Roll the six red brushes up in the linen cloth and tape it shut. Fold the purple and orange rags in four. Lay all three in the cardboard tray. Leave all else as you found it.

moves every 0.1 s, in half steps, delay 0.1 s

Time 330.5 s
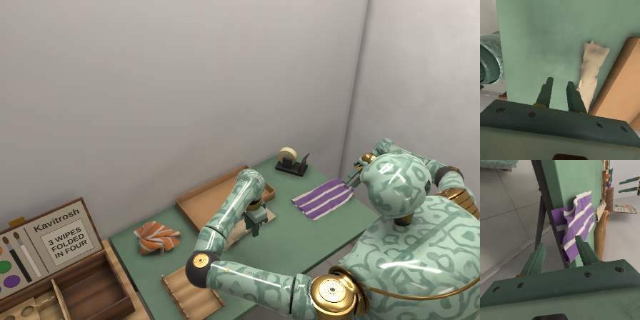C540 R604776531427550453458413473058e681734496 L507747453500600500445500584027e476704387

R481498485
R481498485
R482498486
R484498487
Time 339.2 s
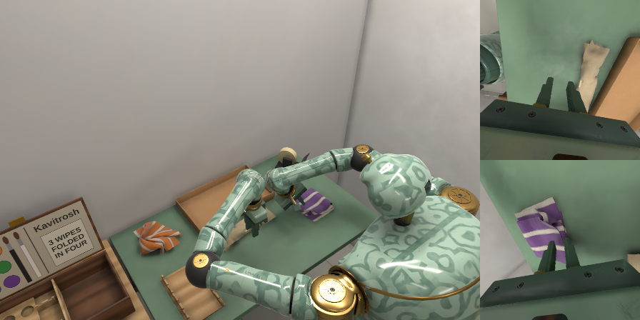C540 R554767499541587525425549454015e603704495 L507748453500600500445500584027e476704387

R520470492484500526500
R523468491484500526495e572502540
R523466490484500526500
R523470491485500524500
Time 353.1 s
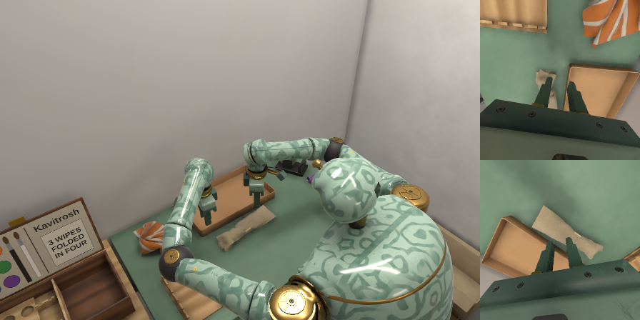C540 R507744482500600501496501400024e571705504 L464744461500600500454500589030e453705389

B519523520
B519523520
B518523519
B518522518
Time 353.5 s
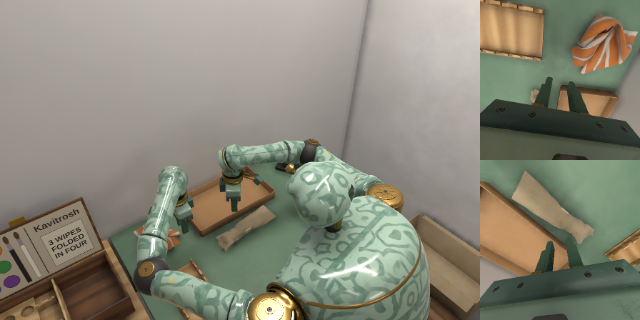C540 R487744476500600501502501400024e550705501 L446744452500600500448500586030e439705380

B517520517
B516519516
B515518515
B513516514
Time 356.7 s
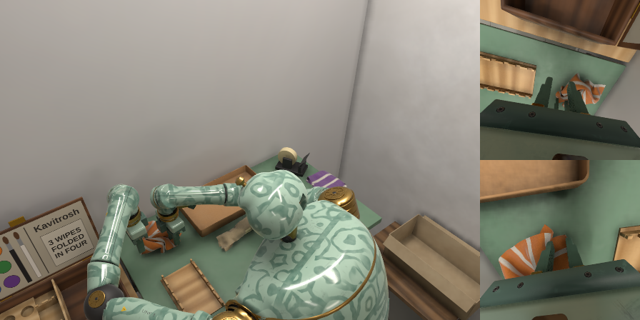C540 R438771464501600500565500424024e508728476 L418744436500600500440500580030e420705365

hold
R502498501500500500500
hold
hold
hold
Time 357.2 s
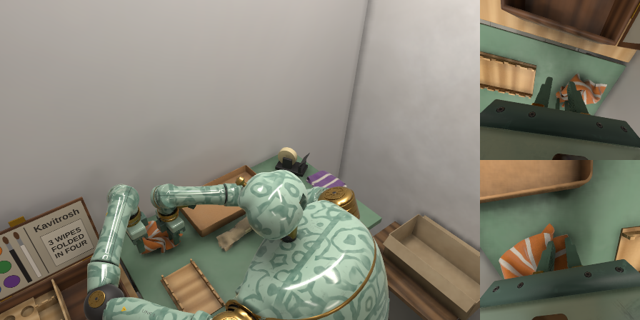C540 R438771464500600500565500424021e508729477 L418744436500600500440500580030e420705365

R501502498502500501500
R503506499504500502500
R503504499504500502500
hold
hold
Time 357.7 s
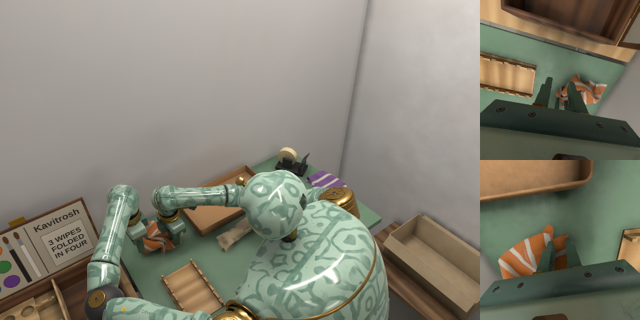C540 R438772464499600502565502424021e508729477 L418744436500600500440500580030e420705365

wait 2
R500502500
hold
R503502499
hold
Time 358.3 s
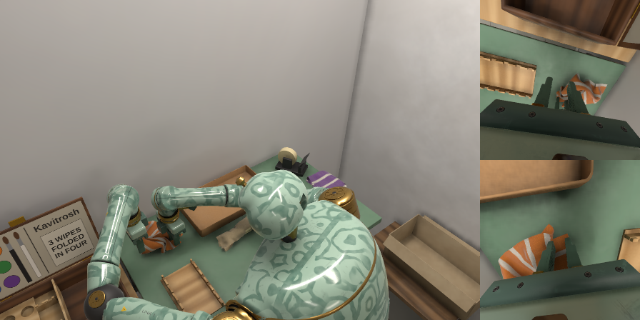C540 R438772464499600502565502424021e508729477 L418744436500600500440500580030e420705365

hold
R500502500500500500497
R499502502500500500504
R499502502
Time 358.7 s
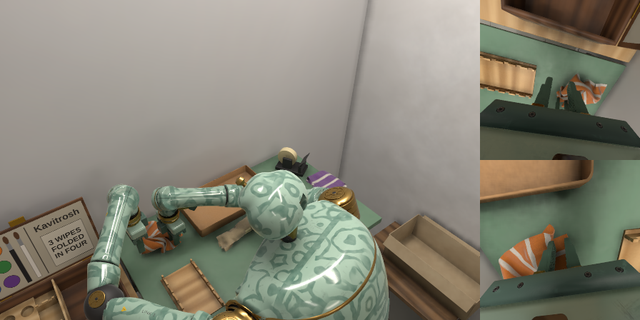C540 R438772464499600502565502424015e508729477 L418744436500600500440500580030e420705365

R499502502500500500497
R498502504
R498502504500500500497
R498502504
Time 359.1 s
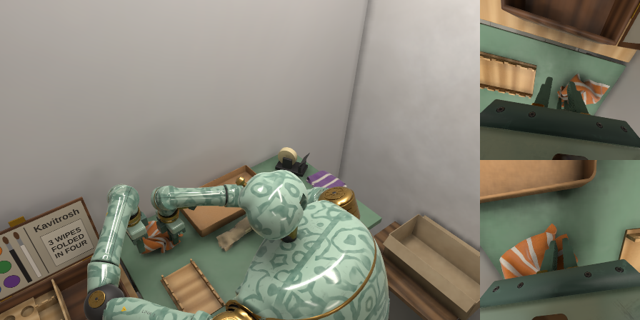C540 R438772465499600502565503424008e508729477 L418744436500600500440500580030e420705365

R499502502498500499497
R499502502
R499502502500500500507
R498502504
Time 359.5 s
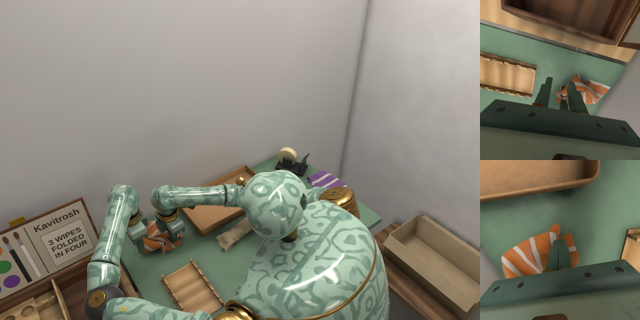C540 R437772465499600502565502424001e508729476 L418744436500600500440500580030e420705365

hold
R499502502
R500502500499500502495
R500502500
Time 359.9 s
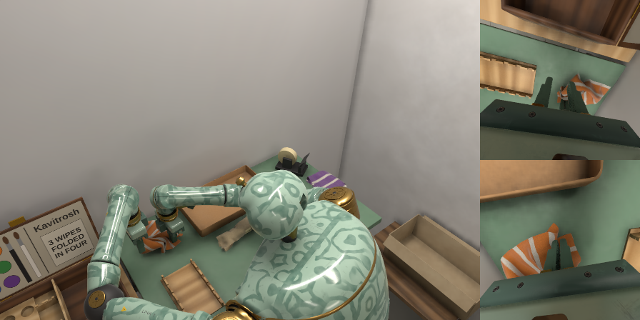C540 R437772465499600502565502424002e508729476 L418744436500600500440500580030e420705365

R500502500500500500500
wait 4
R500502500
hold
hold
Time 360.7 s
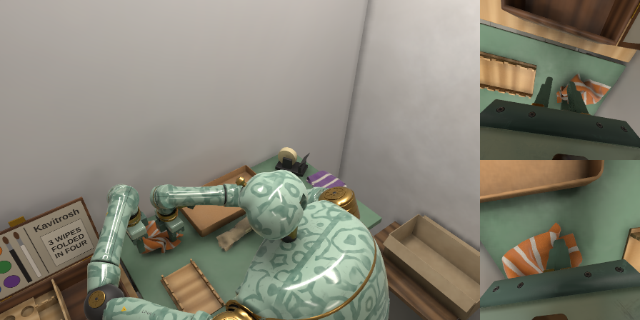C540 R437772466499600502565502424000e508729476 L418744436500600500440500580030e420705365

R502494496498486499510
R503488495498472499513
R503484495498466499500
R504486493498466499503
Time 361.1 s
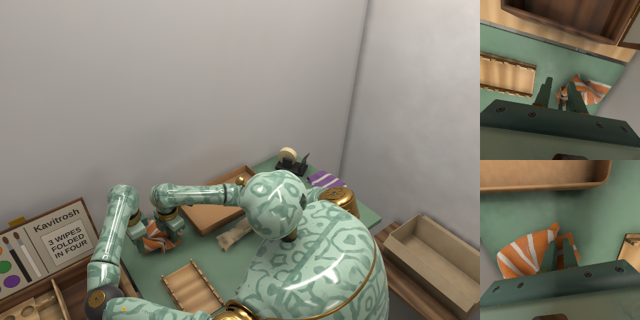C540 R437770465499600501577501436013e507728476 L418744436500600500440500580030e420705365

R504492493499466497500
R503496495501466498503
R500498496500466500500
R502498496500466500503
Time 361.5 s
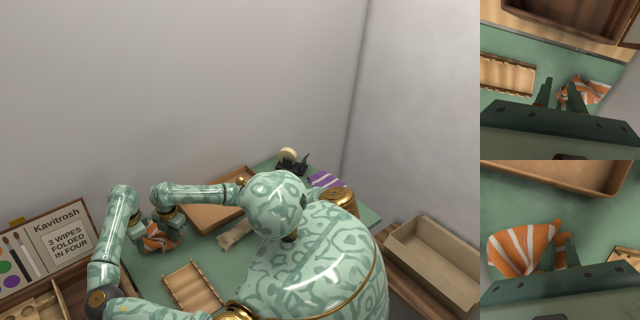C540 R437769464500600500591500458019e507728476 L418744436500600500440500580030e420705365

R502498496500466500500
R503500495500468500504
R502500496502468501500
R502500496502468501500
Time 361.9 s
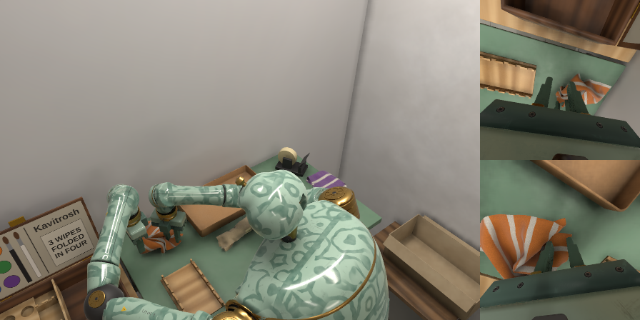C540 R437769463500600500598500482026e507729475 L418744436500600500440500580030e420705365

R502504496500478500500
R501508498500490500500
R500510500
R503510499
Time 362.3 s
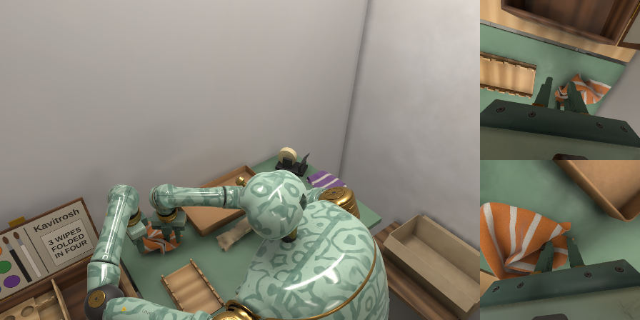C540 R437771463500600501600500492026e507730474 L418744436500600500440500580030e420705365

R503506499
hold
R500500500
hold
hold
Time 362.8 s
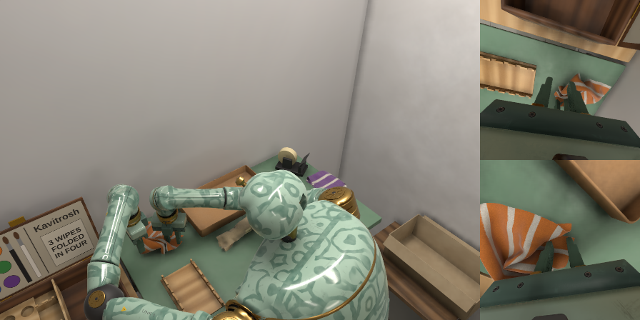C540 R438772463500600500600500492026e507731474 L418744436500600500440500580030e420705365

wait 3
R501500498
R501502498
hold
hold
R502502501
hold
hold
